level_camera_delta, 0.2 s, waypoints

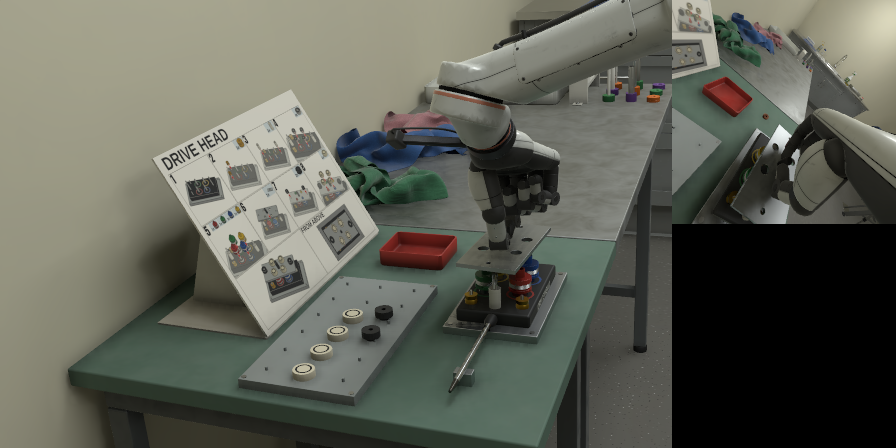R 202 499 1199, 11 99 0, 41 -5 91, 0, tips 25 51 154, 26 80 157, 9 64 89, -14 61 80, -31 59 73. Base. Camera 599, -3 35 94, 100 9 0

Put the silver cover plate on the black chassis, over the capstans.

R502500501500501499500t500509497i501491495m500500500r499500500l501500500 B500500500
